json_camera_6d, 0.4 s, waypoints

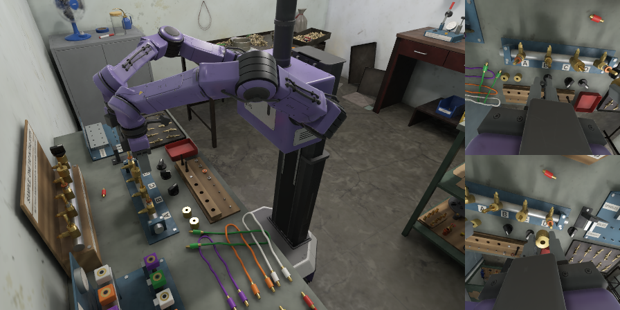R -351 -48 939, 2 79 61, -81 -35 47, 27. L -263 35 841, 2 79 61, -42 -55 72, 11. Base. Camera 1548, -1 -79 -61
{"right": {"position": [-0.351, -0.048, 0.939], "rotation": [-0.585, 0.501, -0.637, -0.811, -0.346, 0.473], "gripper": 0.027}, "left": {"position": [-0.263, 0.035, 0.841], "rotation": [-0.909, 0.270, -0.318, -0.417, -0.551, 0.723], "gripper": 0.011}, "base": [0.000, 0.000, 0.000]}

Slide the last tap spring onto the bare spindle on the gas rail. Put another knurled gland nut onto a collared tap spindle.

{"right": {"position": [-0.368, -0.053, 0.951], "rotation": [-0.586, 0.500, -0.638, -0.810, -0.350, 0.470], "gripper": 0.000}, "left": {"position": [-0.289, 0.040, 0.845], "rotation": [-0.875, 0.303, -0.377, -0.483, -0.532, 0.695], "gripper": 0.000}, "base": [0.000, 0.000, 0.000]}
